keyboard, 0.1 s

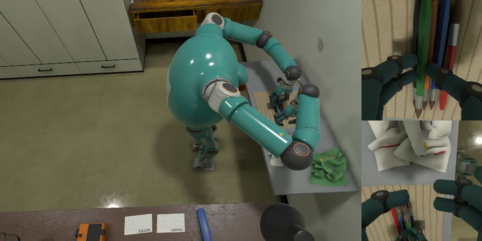R 471 879 516, -1 100 0, -100 -1 -1, 26, tips 0 -23 129, 12 21 131, -12 21 130. L 512 974 711, 0 100 -2, 100 0 4, 9, tips 0 13 145, 12 -13 147, -12 -13 146. Base. Camera 1840, -4 85 53, 100 5 0

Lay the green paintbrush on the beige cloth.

L> f1 x9
